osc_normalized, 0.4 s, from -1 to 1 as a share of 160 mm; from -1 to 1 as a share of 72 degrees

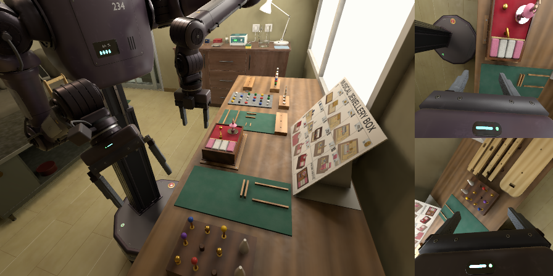R 439 -182 230, 56 7 -82, -36 -88 -32, 110. L 306 115 187, 0 0 -100, 92 39 0, 70. Base. Camera 738 -291 550, -55 59 -59, 76 65 -5

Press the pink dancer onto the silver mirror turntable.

done
